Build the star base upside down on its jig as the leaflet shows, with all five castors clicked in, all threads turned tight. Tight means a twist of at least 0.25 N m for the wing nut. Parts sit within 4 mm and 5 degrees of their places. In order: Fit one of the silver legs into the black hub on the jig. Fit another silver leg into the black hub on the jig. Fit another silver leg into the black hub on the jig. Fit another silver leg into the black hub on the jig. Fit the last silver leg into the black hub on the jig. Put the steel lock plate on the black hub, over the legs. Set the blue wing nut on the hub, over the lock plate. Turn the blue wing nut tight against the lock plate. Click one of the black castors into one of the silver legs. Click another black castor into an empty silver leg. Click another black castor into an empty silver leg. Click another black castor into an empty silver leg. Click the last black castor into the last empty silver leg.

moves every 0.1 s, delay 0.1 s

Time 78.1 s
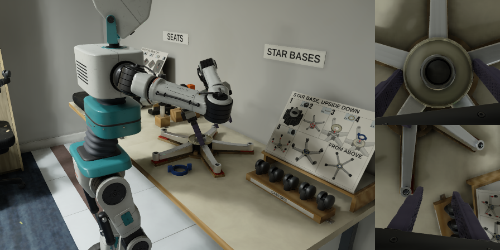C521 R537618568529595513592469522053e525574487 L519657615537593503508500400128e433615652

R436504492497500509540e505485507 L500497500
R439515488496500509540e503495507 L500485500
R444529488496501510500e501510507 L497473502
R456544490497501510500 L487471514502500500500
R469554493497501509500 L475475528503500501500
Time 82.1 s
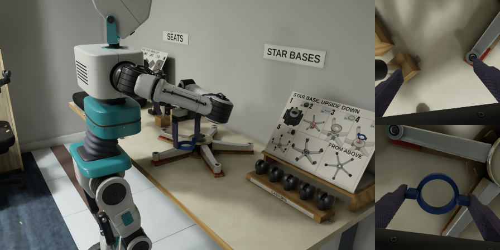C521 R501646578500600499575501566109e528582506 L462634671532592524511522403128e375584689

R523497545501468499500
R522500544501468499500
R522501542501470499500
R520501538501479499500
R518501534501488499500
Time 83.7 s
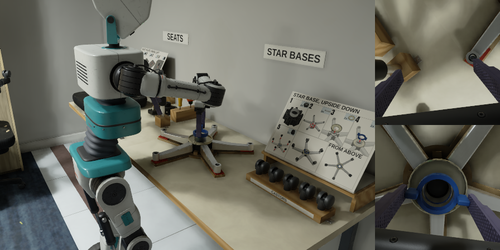C521 R518647614500600500519500598109e525578539 L462634671532592524511521403128e375584689

R500506500
R500505500
R499505500
R500506500
R500505500
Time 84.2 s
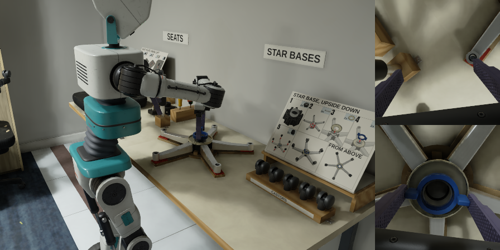C521 R518651614500600500519500598109e524579539 L462634671532592524511522403128e375584689

R500505500
R500505500
hold
R500501500500500500500
hold
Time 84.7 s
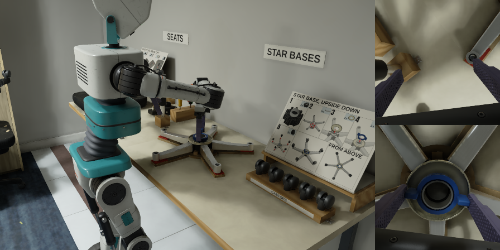C521 R518653614500600500519500598109e524580540 L462634671532592524511522403128e375584689

hold
R500501500500509500500
R500501500500521500500
R500501500500534500500
R500501500500544500500
R500501500500548500500
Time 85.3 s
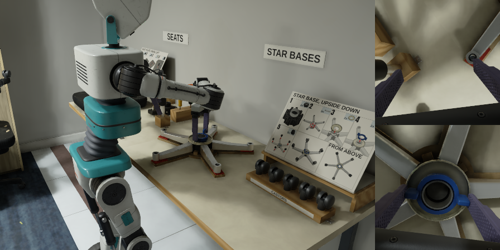C521 R518653614500600500555500583109e524581540 L462634671532592524511522403128e375584689

R500501500500549500500
R500501501500549500500
R501501501500545500513
R501501501500528500500
R501501500500510500500
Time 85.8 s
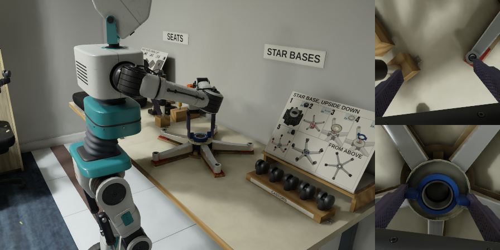C521 R518653614500600500599500511109e523584540 L462634671532592524511522403128e375584689

hold
hold
hold
R499496508
R498493516
R493494518
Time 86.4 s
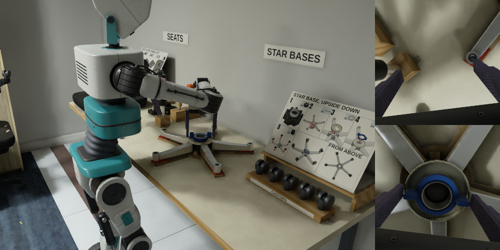C521 R518652616500600500600500507122e522584541 L463634671532592524511522403128e375584689

R488497513
R487499501
R489499488
R497500472
R502500461
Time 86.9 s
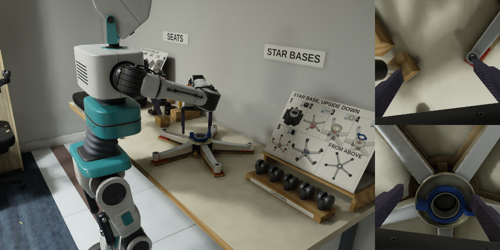C521 R512651619500600500600500507122e521584544 L462634671532592524511521403128e375584689

R486500458
R464500465
R450501486e495513499
R447500511
R459500536
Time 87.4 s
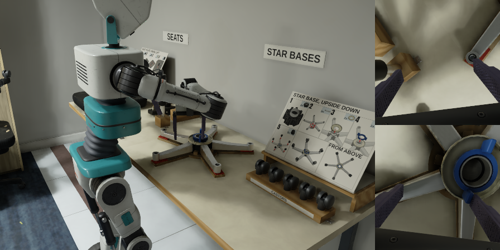C521 R500651601501600501600499507122e524588530 L463634671532592524511522403128e375584689

R480500551
R508500553
R532500544
R549500521
R555499496
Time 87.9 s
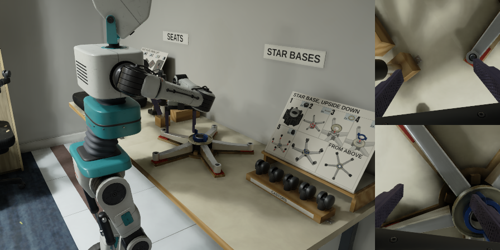C521 R495651624500600499600500507122e516586553 L462634671532592524511522403128e375584689

R546499470
R528500453
R500500447
R474500452
R455501473
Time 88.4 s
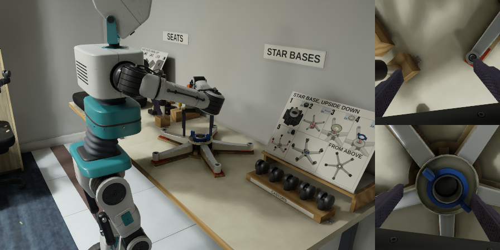C521 R513650608500600501600500507122e524585534 L463634671532592524511521403128e375584689

R446501497
R451500524
R467500543
R493500552
R518500551
